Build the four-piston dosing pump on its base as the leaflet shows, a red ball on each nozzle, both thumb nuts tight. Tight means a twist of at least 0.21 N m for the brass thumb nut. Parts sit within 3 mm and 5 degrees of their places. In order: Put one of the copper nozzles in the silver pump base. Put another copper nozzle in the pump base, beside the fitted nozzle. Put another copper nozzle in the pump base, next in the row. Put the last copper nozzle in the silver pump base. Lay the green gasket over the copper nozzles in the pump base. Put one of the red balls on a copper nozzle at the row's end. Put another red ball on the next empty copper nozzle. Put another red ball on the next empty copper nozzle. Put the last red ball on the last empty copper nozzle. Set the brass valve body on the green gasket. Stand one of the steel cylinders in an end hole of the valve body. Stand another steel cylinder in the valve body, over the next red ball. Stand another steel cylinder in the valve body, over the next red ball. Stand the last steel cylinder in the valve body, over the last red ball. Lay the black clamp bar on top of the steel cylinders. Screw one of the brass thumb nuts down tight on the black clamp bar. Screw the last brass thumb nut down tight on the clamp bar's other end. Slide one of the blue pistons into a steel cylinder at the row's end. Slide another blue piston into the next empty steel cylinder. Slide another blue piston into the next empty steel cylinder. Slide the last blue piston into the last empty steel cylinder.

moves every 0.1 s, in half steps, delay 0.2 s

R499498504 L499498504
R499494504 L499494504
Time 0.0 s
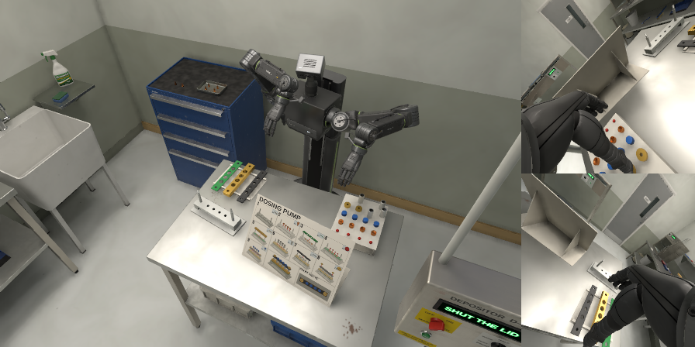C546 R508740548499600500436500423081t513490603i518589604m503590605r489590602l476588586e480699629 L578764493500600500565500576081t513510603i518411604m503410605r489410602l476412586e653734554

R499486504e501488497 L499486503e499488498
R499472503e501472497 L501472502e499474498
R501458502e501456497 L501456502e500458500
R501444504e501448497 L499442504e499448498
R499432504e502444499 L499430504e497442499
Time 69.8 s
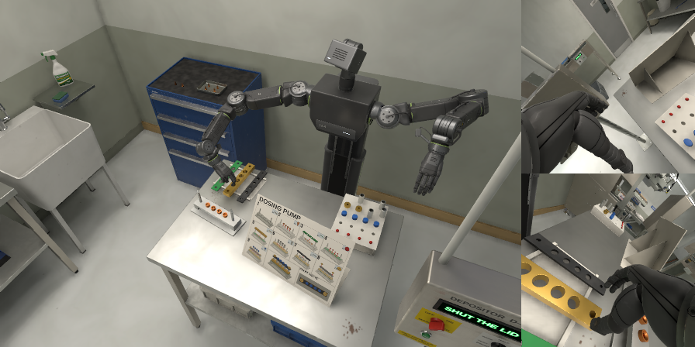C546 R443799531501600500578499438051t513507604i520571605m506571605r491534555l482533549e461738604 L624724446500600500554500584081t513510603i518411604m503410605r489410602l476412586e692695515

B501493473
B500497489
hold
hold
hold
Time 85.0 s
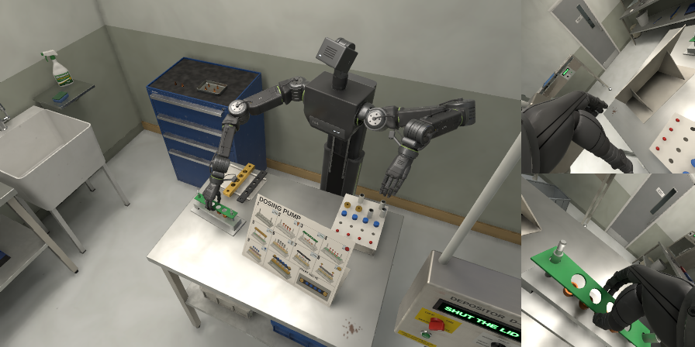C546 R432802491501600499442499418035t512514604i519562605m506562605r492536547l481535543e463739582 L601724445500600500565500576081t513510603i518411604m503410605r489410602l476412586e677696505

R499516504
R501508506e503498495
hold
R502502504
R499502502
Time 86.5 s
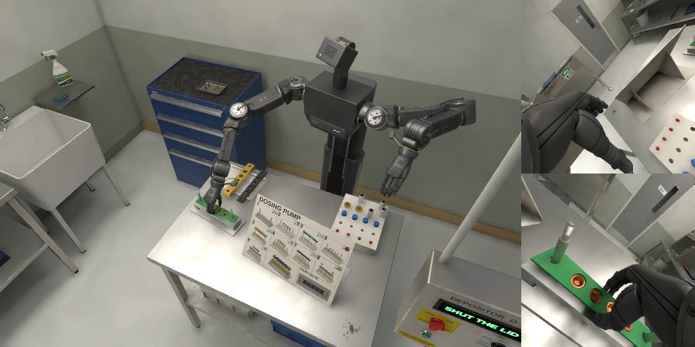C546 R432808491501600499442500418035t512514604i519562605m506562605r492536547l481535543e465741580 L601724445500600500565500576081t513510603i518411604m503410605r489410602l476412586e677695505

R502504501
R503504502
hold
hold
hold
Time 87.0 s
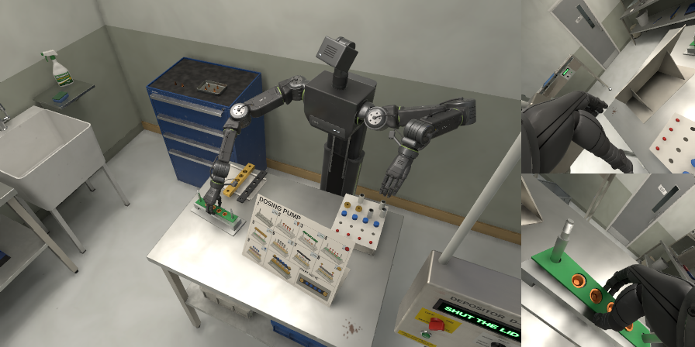C546 R432809491501600499442500418035t513514604i519562605m505562605r492536547l481535543e465741579 L601724445500600500565500576081t513510603i518411604m503410605r489410602l476412586e677695505

hold
R502502504502500501500
R502500504
R502496504503500502500
R503494502504502505500
R503490502506502506500
R502488501504500508500
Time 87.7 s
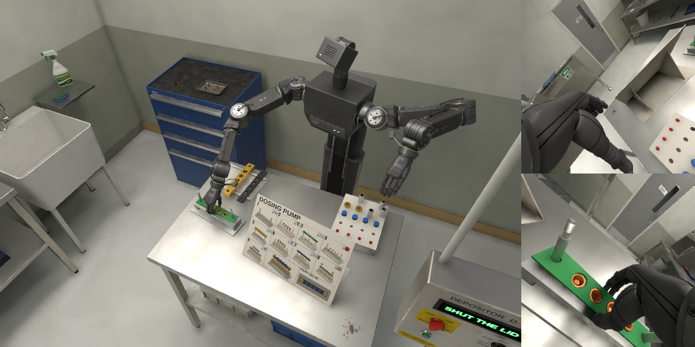C546 R432809491500600500442500418035t513514604i519562605m505562605r492536547l481535543e465741579 L601724445500600500565500576081t513510603i518411604m503410605r489410602l476412586e677695505

R502488501504500505500
hold
R502496504t500515497i500494499
R503500507
R501502506
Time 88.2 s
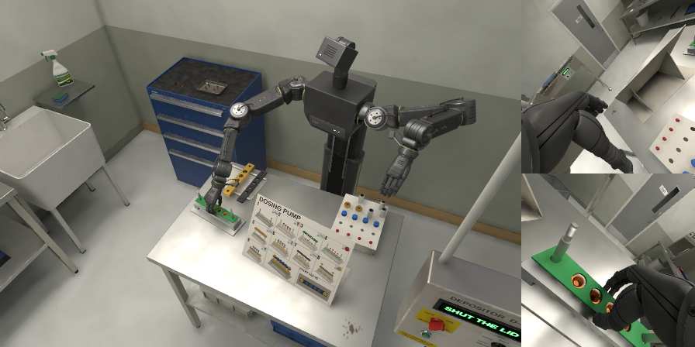C546 R432808491497600503442500419035t513514604i519562605m505562605r492536547l481535543e465740579 L601724445500600500565500576081t513510603i518411604m503410605r489410602l476412586e677695505

R498502503
R497502501
R498500499
R503500499
R503500502
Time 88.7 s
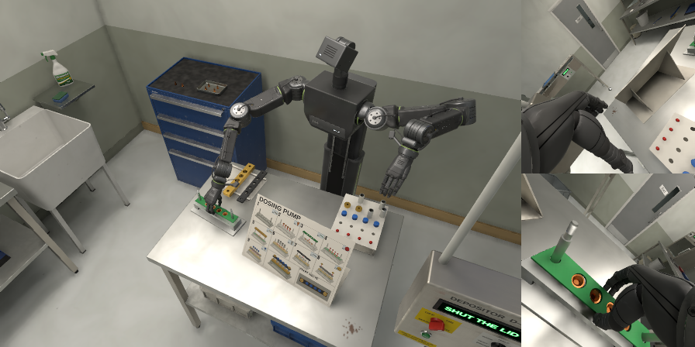C546 R432808491497600503442500419035t512514604i520562605m505562605r492536547l481535543e465740579 L601724445500600500565500576081t513510603i518411604m503410605r489410602l476412586e677695505

R504500505
R502502508
R500502507
R498502503
R497502501
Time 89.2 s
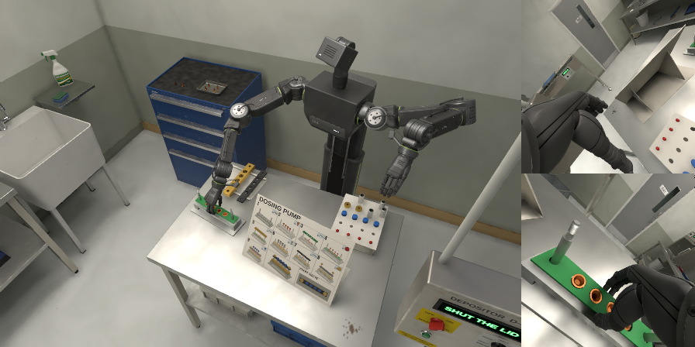C546 R433809491497600503442500419035t512514604i520562605m505562605r492536547l481535543e465740578 L601724445500600500565500576081t513510603i518411604m503410605r489410602l476412586e677695505

R498502499
R500502500
R502502504t502516497
hold
hold
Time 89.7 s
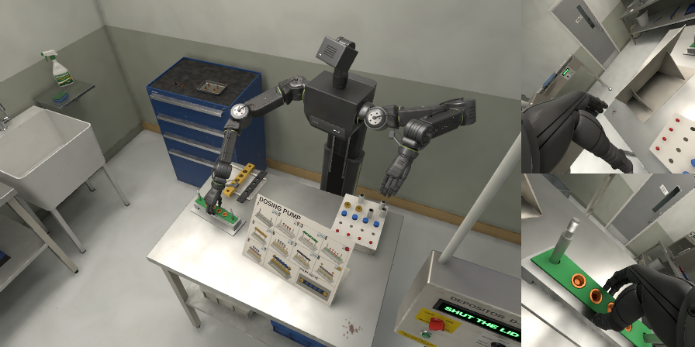C546 R432809491497600503442500419035t512514604i520562605m505562605r492536547l481535543e466741578 L601724445500600500565500576081t513510603i518411604m503410605r489410602l476412586e677695505

hold
Rt501512498i500495499m500493498
Rt500504500i500498500m500498500
Rt500499500i500501500m500501500
Rt500499500i500502500
Rt500499500i500502500m500502500
Rt500498500i500503500m500502500
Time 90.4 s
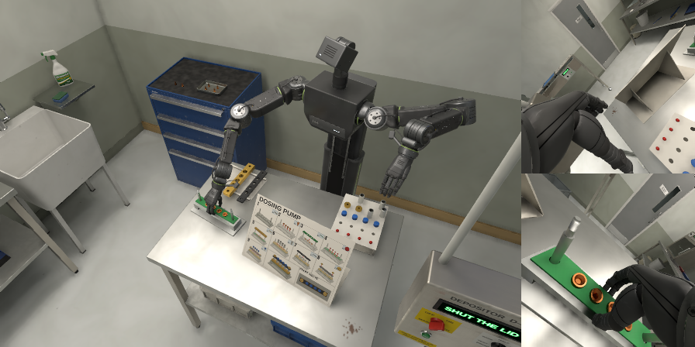C546 R432810491497600503442500419038t513513605i520563605m506563605r492536547l481535543e465741578 L601724445500600500565500576081t513510603i518411604m503410605r489410602l476412586e677695505

Rt500495500i500506500m500507500r500499501l500500501
Rt500495500i500506500m500507500l500500502
Rr500499504l500499503
Rl501498505
Ri500501501r500499506l501499503
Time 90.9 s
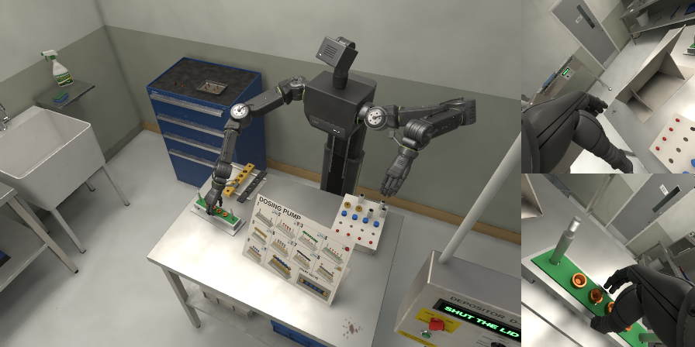C546 R432809491497600503442500419048t513509605i520569605m506569605r492535547l481535544e465741578 L601724445500600500565500576081t513510603i518411604m503410605r489410602l476412586e677695505

Rl500500502
Ri500501500r500499504l500500501
Rl500500501
hold
Rl500500501
Rt500503500i500497500m500497500l501499502
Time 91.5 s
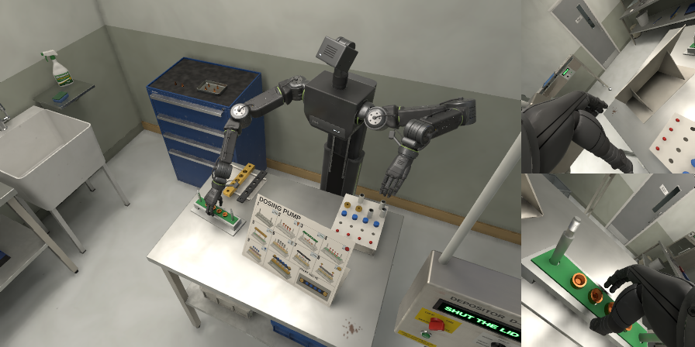C546 R432809491497600503442500419052t513507605i520572605m506571605r492534555l482534548e465741578 L601724445500600500565500576081t513510603i518411604m503410605r489410602l476412586e677695505

R501490503t500508500i500491500m500491500
R503480502t500512500i500487500m500488500
R508464503t500511500i500489500m500489500
R517450504t500504500i500495500m500495500
R541446508500498500500t500503500i500497500m500497500
R569450512500496500500e485466523
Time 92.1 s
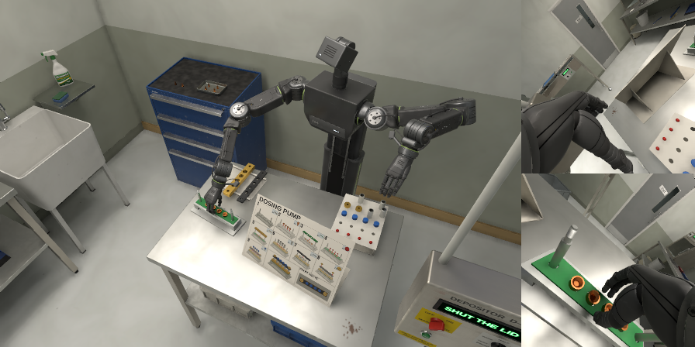C546 R433806491496600503442500419028t513518605i520559605m506559605r492534555l482533550e465740579 L601724445500600500565500576081t513510603i518411604m503410605r489410602l476412586e677695505

R600458516t500507499i499496500m500496499r500500499l500500499
R623468517499494497500t500501500i499500500m500499500r500500501l500500499
R636472516499494497500t500501500i500501500m500501500l500500499
R639476515499492497500r500500501l500500501
R639474511499492497500l500500501
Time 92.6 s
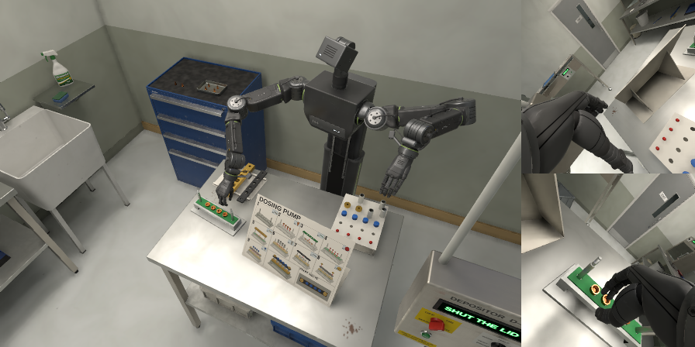C546 R447797493496600502443500418021t513522604i520556605m506556605r492534555l482533550e462734584 L601724445500600500565500576081t513510603i518411604m503410605r489410602l476412586e677695505

R638474505e507492476
R639474496499494497500e512492460
R639476489499492497500e518494447
R637476481499492497500e525498437
R636476472499492497500e533480421
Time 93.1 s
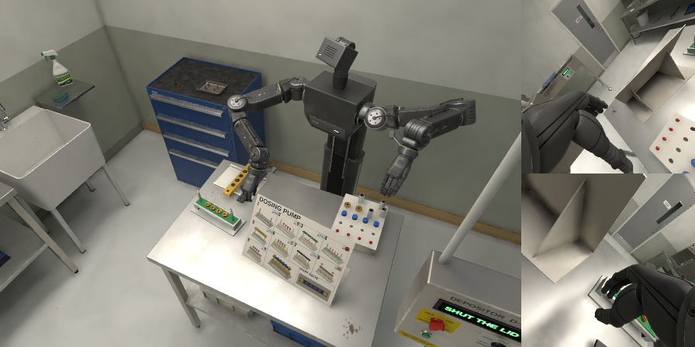C546 R478792494497600501448499415024t513521605i520558605m506558605r492533556l482533550e462732583 L601724445500600500565500576081t513510603i518411604m503410605r489410602l476412586e677695505

R634474464499494497500e545458407 Le498498499
R633474458499494497500e556444400 Le498496499
R631474455499494497500e571434396
R629478453499494497500e577452402
R621488458498494499500e576478414
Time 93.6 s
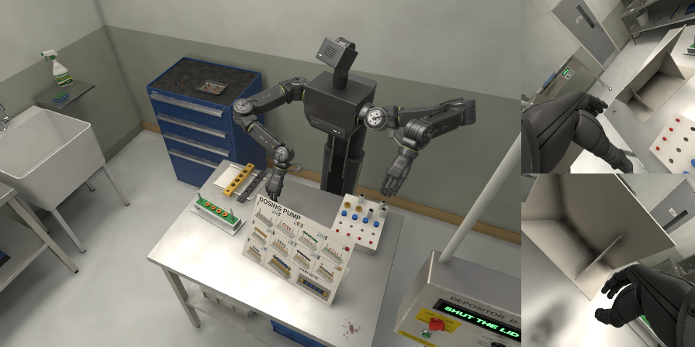C546 R506787486499600501452500412024t513521605i520558605m506558605r492533556l482533550e470727566 L601724445500600500565500576081t513510603i518411604m503410605r489410602l476412586e677695505

R608502463498494499500e568502430
R587520474498494499500
R566532484
R544534491498496499500
R527526496
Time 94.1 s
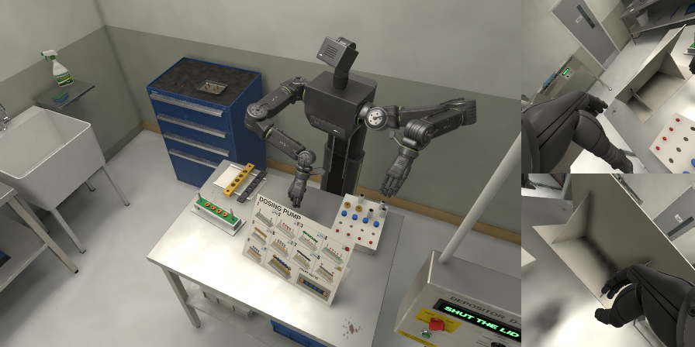C546 R529787478499600501455500410024t513521605i520558605m506558605r492533556l482533550e484722549 L602724445500600500565500576081t513510603i518411604m503410605r489410602l476412586e677695505

R514516500498498499500
hold
R502502504
hold
hold
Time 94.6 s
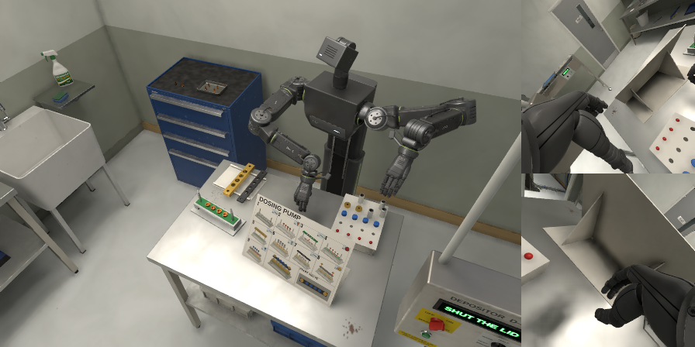C546 R534792477500600500457500410024t513521605i520558605m506558605r492533556l482533550e488726546 L601724445500600500565500576081t513510603i518411604m503410605r489410602l476412586e677695505

hold
B501504505
B502514519
B503527535
B504536547
B505538549
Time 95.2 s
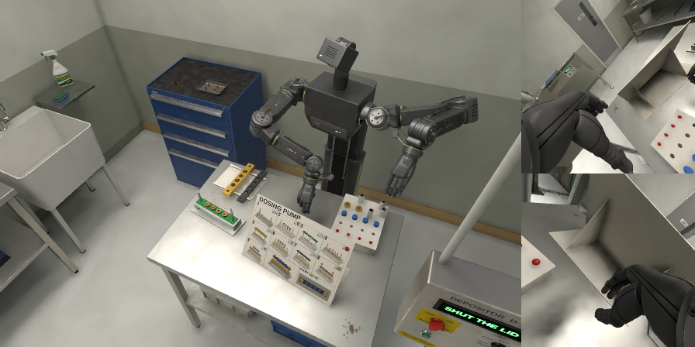C546 R537792475500600500459500409024t513521605i520558605m506558605r492533556l482533550e491727541 L605723444500600500563500578081t513510603i518411604m503410605r489410602l476412586e681695505

B504532542
B503519526
hold
hold
hold
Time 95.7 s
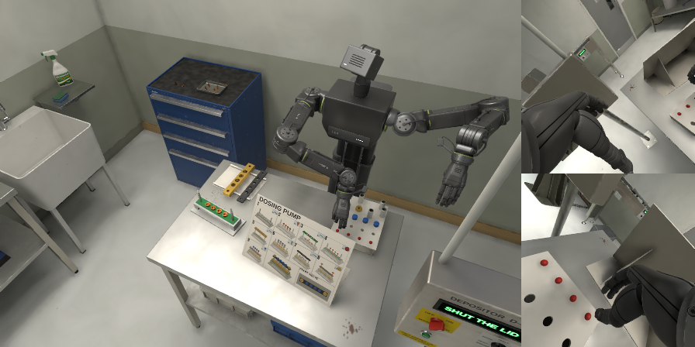C546 R571792454499600500474500403024t513521605i520558605m506558605r492533556l482533550e511726515 L643725434499600501550500587081t513510603i518411604m503410605r489410602l476412586e704695508

hold
hold
hold
hold
hold
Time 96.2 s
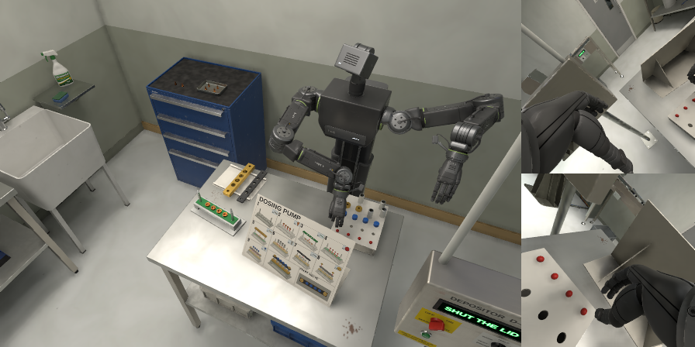C546 R568792456500600500473500404024t513521605i520558605m506558605r492533556l482533550e511727515 L640724436500600500550500586081t513510603i518411604m503410605r489410602l476412586e704695508

hold
hold
hold
hold
hold
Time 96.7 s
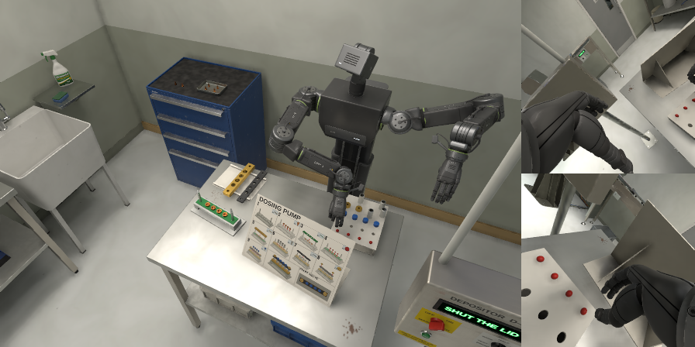C546 R568792456500600500473500404024t513521605i520558605m506558605r492533556l482533550e511727515 L640724436500600500550500586081t513510603i518411604m503410605r489410602l476412586e704695508

R499506504
R497514506
R499526504
R499536504
R502542504
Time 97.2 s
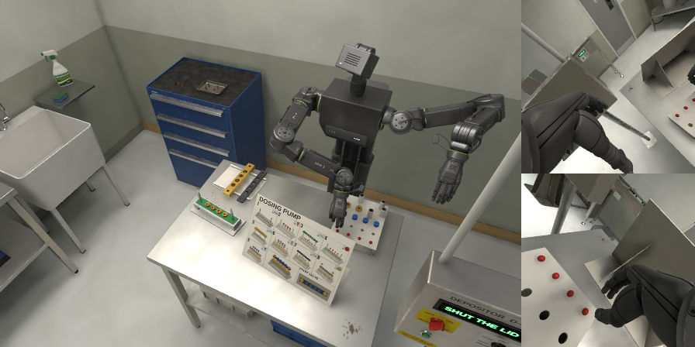C546 R568793456500600500474500404024t513521605i520558605m506558605r492533556l482533550e511727515 L640724436500600500550500586081t513510603i518411604m503410605r489410602l476412586e704695508

R502544504
R500538506
R499528504
R499518504
hold
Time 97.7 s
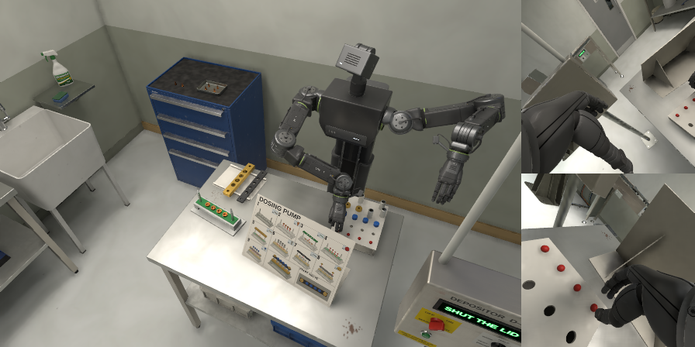C546 R568801456500600500474500404024t513521605i520558605m506558605r492533556l482533550e512733515 L640724436500600500550500586081t513510603i518411604m503410605r489410602l476412586e704695508

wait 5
R497498503
hold
hold
hold
hold
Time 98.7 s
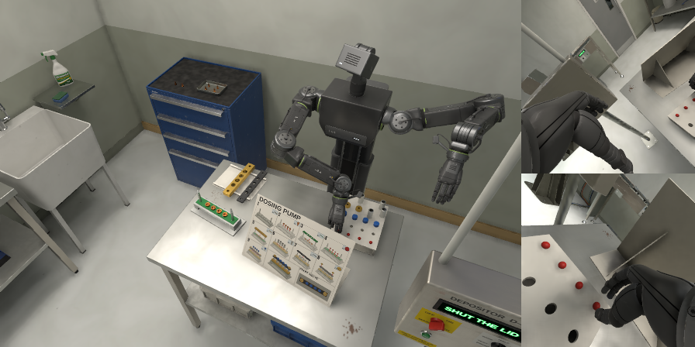C546 R568803456500600500473500404024t513521605i520558605m506558605r492533556l482533550e512734515 L640724436500600500550500586081t513510603i518411604m503410605r489410602l476412586e704695508

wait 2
R497510503
R497522503e508508497
R497526503
R499524504
R500516503
R500510503
hold
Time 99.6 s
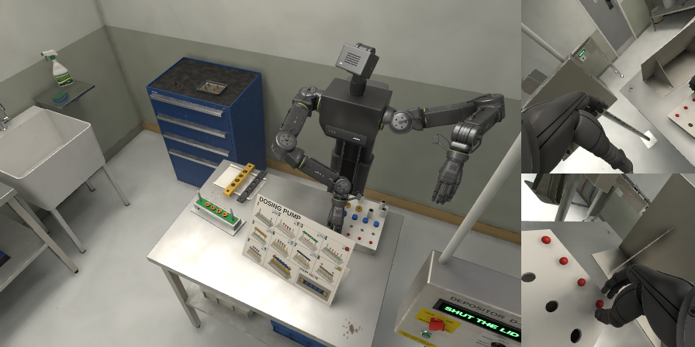C546 R568807456500600500474500404024t513521605i520558605m506558605r492533556l482533550e513736515 L640724436500600500550500586081t513510603i518411604m503410605r489410602l476412586e704695508

hold
hold
Rt500505500i500495500m500495500
hold
Rt500505500i500495500m500495500
Rt500505500i500495500m500495500
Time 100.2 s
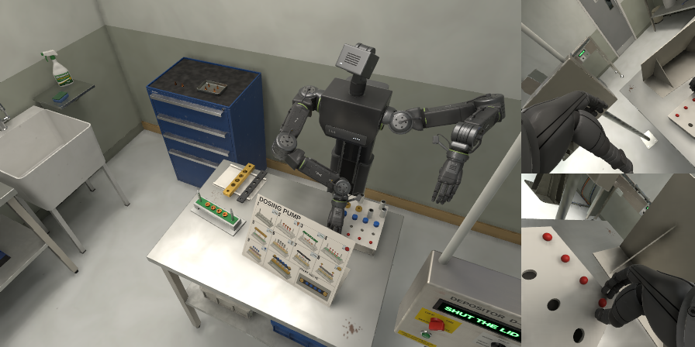C546 R568809456500600500474500404023t513522605i520557605m506557605r492533556l482533550e513737515 L640724436500600500550500586081t513510603i518411604m503410605r489410602l476412586e704695508

Rt500505500i500495500m500495500
Rt500505500i500495500m500495500
Rt500504498i499499499m500499499r500500499l500500499
Rt501506498i499499499m500499499r500500497l500500498
R499496501
